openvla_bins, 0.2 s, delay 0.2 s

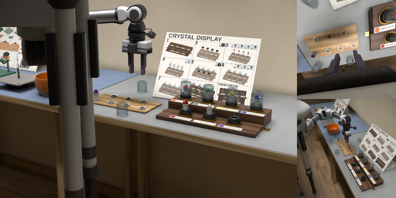R -44 -111 1722, 0 95 30, 87 15 -48, 42. Base. Camera 1355, 0 -96 -29

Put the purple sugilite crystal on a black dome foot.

93 131 144 128 128 128 96 128 128 128
